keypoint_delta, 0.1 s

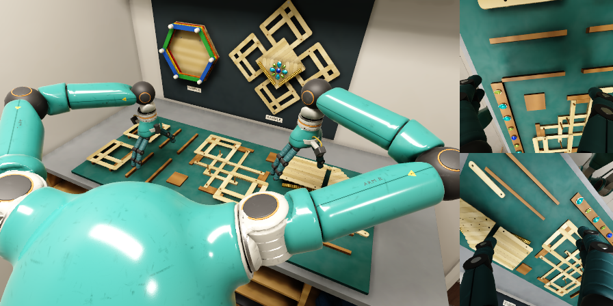R 207 519 617, -2 100 1, -95 -1 -32, 126, tips 0 -75 146, 12 74 147, -12 74 147. L -254 613 802, 2 100 1, 57 -2 82, 126, tips 0 90 136, 12 -89 137, -12 -89 137. Base. Camera 1507, 1 60 80, 100 -2 0

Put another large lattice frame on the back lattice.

R500500500500501500500501500t500500500i500500500m500500500 L468500514448501523545499479i500500500m500499500 B500500500
